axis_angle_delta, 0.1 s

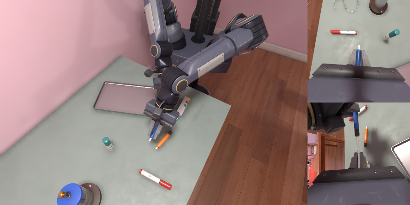R 578 0 130, 58 41 -71, -12 -81 -57, 6. L 727 -16 131, 49 -13 -86, -16 -99 6, 14. Camera 954 82 682, -53 -22 -82, -37 93 -1

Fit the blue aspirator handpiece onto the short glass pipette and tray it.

right position: 0.3 0.0 0.0; rotation: 0.15 -0.78 -0.60 0.2; gripper: 0.0
left position: -0.1 0.0 0.0; rotation: 0.25 0.95 -0.16 0.2; gripper: 0.0
